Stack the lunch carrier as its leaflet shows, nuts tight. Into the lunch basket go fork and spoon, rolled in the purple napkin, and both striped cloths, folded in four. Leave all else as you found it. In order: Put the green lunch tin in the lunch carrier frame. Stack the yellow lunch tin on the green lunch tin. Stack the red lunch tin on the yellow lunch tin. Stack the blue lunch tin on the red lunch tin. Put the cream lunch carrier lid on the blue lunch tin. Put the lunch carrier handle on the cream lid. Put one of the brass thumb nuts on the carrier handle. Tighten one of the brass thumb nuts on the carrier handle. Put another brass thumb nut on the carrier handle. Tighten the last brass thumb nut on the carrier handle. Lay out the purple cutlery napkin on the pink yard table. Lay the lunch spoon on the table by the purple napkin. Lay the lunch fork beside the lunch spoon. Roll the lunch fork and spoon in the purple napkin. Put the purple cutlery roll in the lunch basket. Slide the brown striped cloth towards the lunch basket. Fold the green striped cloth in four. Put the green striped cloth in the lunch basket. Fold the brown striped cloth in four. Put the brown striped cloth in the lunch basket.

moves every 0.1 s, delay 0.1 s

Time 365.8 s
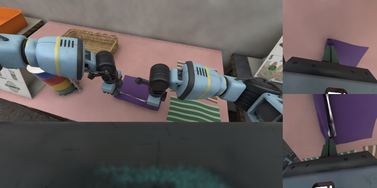C560 R515629311500600500530500595002e591575293 L468628327500600500531500595002e403538301 E500560

R503503509 L503503510
R502502507 L502503508
R502502505 L501502505
L500501502
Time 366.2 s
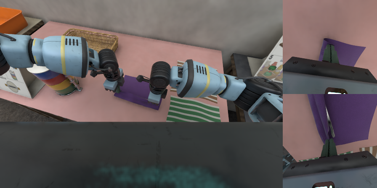C560 R516630314500600500530500595002e591575293 L469629330500600501531500595002e405540302 E500560

hold
hold
R501501502 L501501504
R502502505500500500510 L502502507500500500510
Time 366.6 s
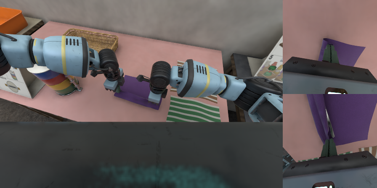C560 R517630315500600500530500595002e591575293 L469629331500600501531499595002e405540302 E500560

R502502506500500500507 L502502507499500500508
R501501505500500500509 L502501506500500500511
R501501505 L502501506e505498502
R501501506 L502501506
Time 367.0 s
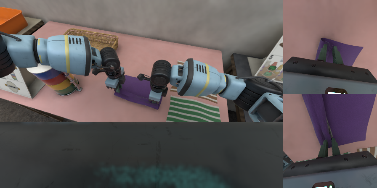C560 R518631317500600500530500595020e591575293 L470630334500600500531500595020e407541303 E500560

R502501507 L502501507
R502501508 L502502508
R503503510 L503503510
R504504512 L504503512
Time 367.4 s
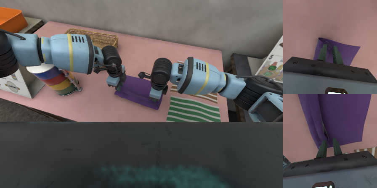C560 R518631320500600500530500595020e591574294 L471631337500600500531500595020e409541304 E500560

R505505515 L505505514
R505506516 L505507516
R505505517 L505506517
R505502518 L505503519
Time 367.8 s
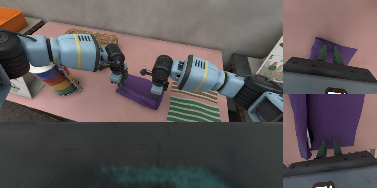C560 R521634327500600500530500595020e591574294 L473633344500600500531500595020e414544305 E500560

R506500519 L506501519
R506499519500500500504e498493504 L506498519500500500504
R507497519 L508497519
R508497518 L509498518
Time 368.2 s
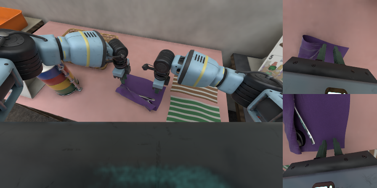C560 R523633335500600500530500595024e590572295 L476633352500600500531500595024e420546306 E500560

R508498514 L508499515
R506498511 L506499513
R503499506 L503499507
hold
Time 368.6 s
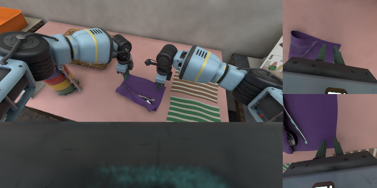C560 R526633341500600500530500595024e589571296 L479632358500600500531500595024e428549307 E500560

R500500500 L500500500
hold
R500499500500500500503
R499496496501500500500
R497492492503500499504
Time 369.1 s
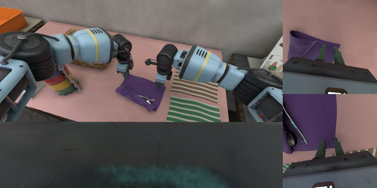C560 R526633341500600500530500595027e589570296 L479632358500600500531500595024e428549307 E500560

R496487489504500499500
R495484485505500498500
R494485482507501498500
R492489478509501497504
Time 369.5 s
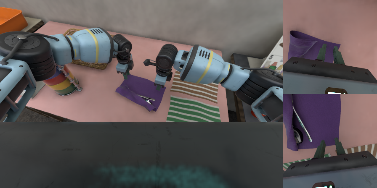C560 R525627336502600506530494595031e592569296 L479632358500600500531500595024e428549307 E500560

R491493476510500497500
R491496475510500497500
R491496475511500496500
R491496475511500496500e492501503
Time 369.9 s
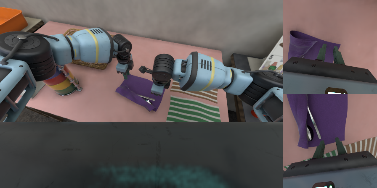C560 R521623326506598521530478593035e592570295 L479632358500600500531500595024e428549307 E500560

R491496475511500496500
R491495475511500496504
R491495474511500497500e482502505
R490496474511500497500e478493509
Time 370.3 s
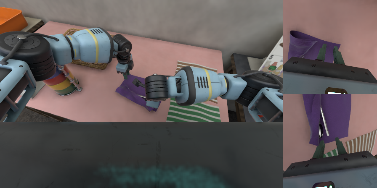C560 R517621315512592538528460587039e588571296 L479632358500600500531500595024e428549307 E500560

R490499476510500496500e472487512
R491503477510500496500e468486512
R492509477510500496500e464490510 L500501500
R492513480509500497500e463492507
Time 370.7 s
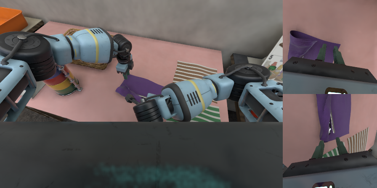C560 R512621304516583553526445579039e576567301 L479632358500600500531500595024e428549307 E500560

R495516487506500498500e470493504
R498516494504500499500e480494503
R500514499e490499501
R500510502e498502499
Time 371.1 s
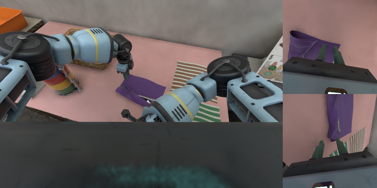C560 R510627298519576562523436573039e563564303 L479632358500600500531500595024e428549307 E500560

R500506501
R500502500
hold
hold
